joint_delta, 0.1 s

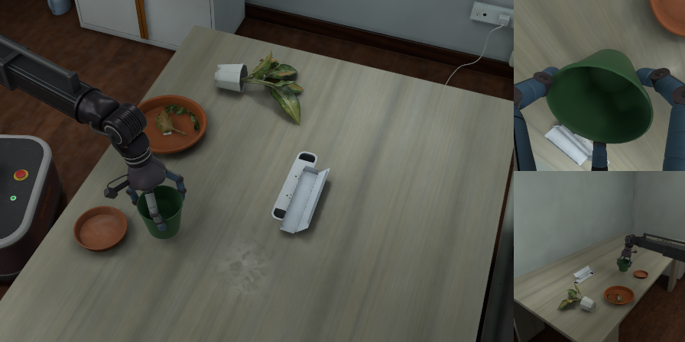R joints 32 188 188 0 -74 -132, 798 -467 104, 23 -14 -96, -15 97 -18, 91, tips 0 -56 146, 46 27 146, -44 26 146. Torso joints 523. Camera 1061 -1453 1389, -3 65 -76, 100 4 0

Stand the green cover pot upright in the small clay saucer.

R523472472495497502485t500507500i487493499m513493499
